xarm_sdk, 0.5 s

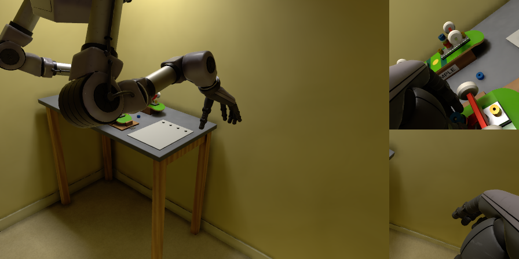R 307 -330 1006, 0 0 -100, 100 0 0, 96, tips 15 -12 123, 26 105 124, 5 106 125, -16 106 122, -40 102 103. L 244 302 876, 0 0 -100, -95 -32 0, 13, tips 15 -33 125, 22 -61 126, 5 -61 127, -11 -40 66, -27 -37 60. Base. Camera -280 -875 1348, 61 67 -43, 76 -64 8
right.set_servo_cartesian([306.9, -330.3, 1006.4, 180.0, 0.0, 90.0])
right.set_gripper_position(850)
right.move_thumb(15.0, -12.1, 123.1)
right.move_index(25.9, 105.4, 124.4)
right.move_middle(5.0, 106.3, 125.3)
right.move_ring(-16.1, 106.2, 121.7)
right.move_little(-39.7, 102.0, 103.2)
left.set_servo_cartesian([244.2, 301.7, 876.1, 179.8, 0.0, -71.5])
left.set_gripper_position(115)
left.move_thumb(15.2, -32.8, 125.0)
left.move_index(21.7, -61.0, 126.0)
left.move_middle(5.0, -60.5, 126.5)
left.move_ring(-11.3, -40.1, 66.0)
left.move_little(-27.0, -37.3, 59.7)
base.move(0.0, 0.0, 0.0)

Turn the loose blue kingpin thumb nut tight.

right.set_servo_cartesian([306.4, -329.3, 1005.9, 180.0, 0.0, 90.0])
right.move_thumb(15.0, -12.0, 123.1)
left.set_servo_cartesian([241.3, 303.7, 874.9, 179.7, 0.0, -138.1])
left.set_gripper_position(0)
left.move_thumb(16.6, -49.8, 118.6)
left.move_index(20.7, -51.1, 122.0)
left.move_middle(5.0, -52.3, 121.8)
left.move_ring(-11.4, -40.1, 60.5)
left.move_little(-27.0, -37.3, 55.4)
